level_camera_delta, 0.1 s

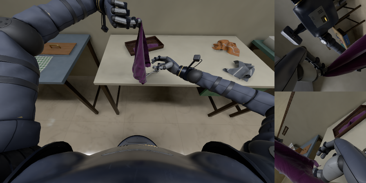R 99 359 419, -100 9 -3, -3 0 100, 33, tips 15 23 124, 23 71 125, 6 71 125, -10 40 66, -21 39 60. L 0 147 398, 98 10 -14, 15 0 99, 0, tips 13 -44 124, 25 -46 124, 7 -52 127, -10 -43 56, -22 -42 51. Base. Head 0 57. Camera 1401, 0 84 54, 100 0 0

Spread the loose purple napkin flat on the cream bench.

R486500499500500500501t500500500i500501500m500500500r500500501l501500500 L500500500t506472486i494512494m497517490r500500500l500500500 B500500500
